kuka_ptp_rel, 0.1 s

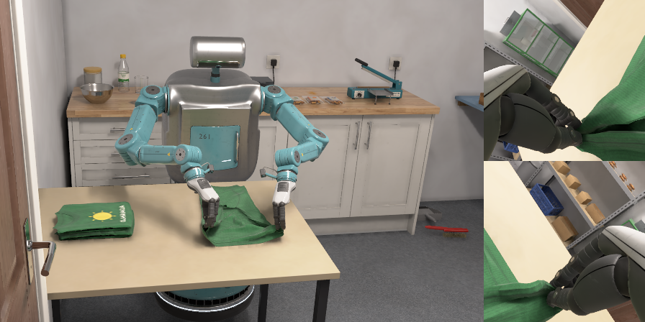R joints 79 22 -59 73 42 -60 23, 717 -111 76, 19 0 -98, 91 36 18, 0, tips 15 39 125, 21 51 126, 4 47 126. L joints 81 22 -65 71 44 -57 22, 718 116 55, 17 4 -98, -91 39 -15, 0, tips 14 -38 125, 22 -50 126, 4 -47 126. Torso joints 205. Base. Camera 2232 -377 856, -91 22 -35, 21 98 5

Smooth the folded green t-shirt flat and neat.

R: PTP_REL {A1 0.16, A2 -0.21, A3 -0.07, A4 -0.54, A5 0.42, A6 0.93, A7 -1.41}
R: GRIP(0.5)
